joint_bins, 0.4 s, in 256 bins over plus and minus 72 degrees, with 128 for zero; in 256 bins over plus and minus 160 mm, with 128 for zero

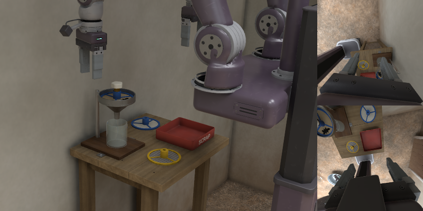R joints 3 6 12 121 1 41 -4, 361 -203 390, 0 1 -100, 0 -100 -1, 94. L joints 5 23 12 101 -1 43 -113, 455 226 353, 0 1 -100, 95 -32 0, 62. Torso joints 835. Base. Camera -432 1190 746, 52 -78 -36, -82 -57 4

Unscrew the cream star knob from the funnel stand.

139 134 129 122 128 126 117 255 106 141 126 113 128 133 79 168 128 128 128 128
